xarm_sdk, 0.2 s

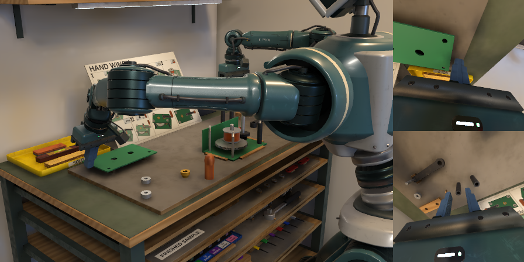R 572 -305 124, -1 0 -100, 26 96 -1, 32. L 604 325 50, 37 1 -93, 1 100 2, 0. Base. Camera -303 941 490, 61 -72 -32, -76 -65 0
right.set_servo_cartesian([572.5, -305.2, 124.4, -179.7, -0.8, 164.7])
right.set_gripper_position(250)
left.set_servo_cartesian([604.5, 324.8, 50.0, 179.0, 21.5, 179.2])
left.set_gripper_position(0)
base.move(0.0, 0.0, 0.0)

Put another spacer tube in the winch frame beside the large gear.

right.set_servo_cartesian([584.6, -311.9, 111.3, -179.4, -0.2, 164.8])
left.set_servo_cartesian([604.5, 324.5, 50.4, 179.0, 21.6, 179.2])
left.set_gripper_position(3)
base.move(0.1, 0.1, 0.0)
